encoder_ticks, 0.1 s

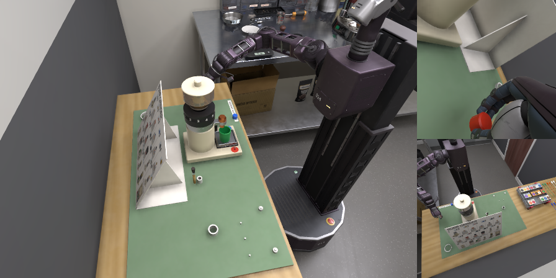R joints 44 79 -52 106 56 -46 14, 501 -380 903, 16 -23 -96, 95 29 9, 18, tips 13 24 104, 20 53 105, 6 55 105, -8 36 47, -18 35 43. Torso joints 633. Base. Camera 774 601 1665, -20 -66 -73, -95 31 -2
2548,2950,1451,3254,2685,1528,2205,18,13,24,104,20,53,105,6,55,105,-8,36,47,-18,35,43,633,0,0,2048

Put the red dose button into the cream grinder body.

2547,2950,1451,3250,2689,1531,2201,2,14,36,101,19,45,103,6,50,104,-8,35,48,-18,35,44,633,0,35,1993
